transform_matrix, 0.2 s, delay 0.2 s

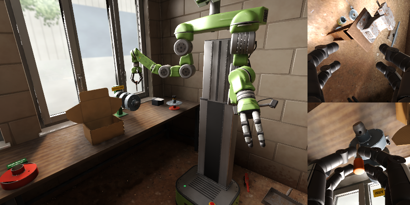R 205 -623 409, -7 -18 -98, 92 -39 0, 1, tips 18 -10 143, 18 7 142, -18 16 146, -18 -16 146. L 496 429 352, 49 43 -75, 80 11 59, 68, tips 18 42 146, 18 -42 147, -18 -42 147, -18 41 146. Base. Camera 1061 562 654, -63 -72 -29, -74 67 -5
right matrix: 0.387 0.919 -0.074 0.205 0.901 -0.394 -0.183 -0.623 -0.197 0.004 -0.980 0.409; gripper: 0.001; thumb: 0.018 -0.010 0.143; index: 0.018 0.007 0.142; middle: -0.018 0.016 0.146; ring: -0.018 -0.016 0.146
left matrix: -0.340 0.800 0.494 0.496 0.894 0.112 0.434 0.429 0.292 0.589 -0.753 0.352; gripper: 0.068; thumb: 0.018 0.042 0.146; index: 0.018 -0.042 0.147; middle: -0.018 -0.042 0.147; ring: -0.018 0.041 0.146
base: 0.000 0.000 0.000

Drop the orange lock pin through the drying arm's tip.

right matrix: 0.386 0.919 -0.078 0.208 0.902 -0.394 -0.177 -0.627 -0.194 -0.002 -0.981 0.406; index: 0.018 0.006 0.142; middle: -0.018 0.005 0.142; ring: -0.018 -0.006 0.142
left matrix: -0.340 0.802 0.491 0.498 0.892 0.110 0.438 0.425 0.297 0.587 -0.753 0.353; thumb: 0.018 0.041 0.146; index: 0.018 -0.041 0.147
base: 0.001 -0.001 0.000
